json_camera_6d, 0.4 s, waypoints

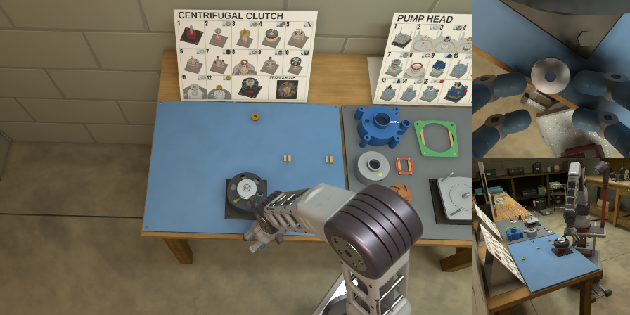R 86 225 1211, -2 40 92, 84 -50 23, 37, tips 18 -27 131, 18 26 131, -18 26 131, -18 -26 130. Base. Camera 1199, 0 -40 -92
{"arm": {"position": [0.086, 0.225, 1.211], "rotation": [-0.549, -0.771, 0.323, 0.836, -0.499, 0.230], "gripper": 0.037, "thumb": [0.018, -0.027, 0.131], "index": [0.018, 0.026, 0.131], "middle": [-0.018, 0.026, 0.131], "ring": [-0.018, -0.026, 0.130]}, "base": [0.000, 0.000, 0.000]}

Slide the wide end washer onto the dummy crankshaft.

{"arm": {"position": [0.086, 0.226, 1.214], "rotation": [-0.549, -0.772, 0.322, 0.836, -0.499, 0.230], "gripper": 0.031, "thumb": [0.018, -0.021, 0.131], "index": [0.018, 0.023, 0.130], "middle": [-0.018, 0.022, 0.130], "ring": [-0.018, -0.023, 0.130]}, "base": [0.000, 0.000, 0.000]}
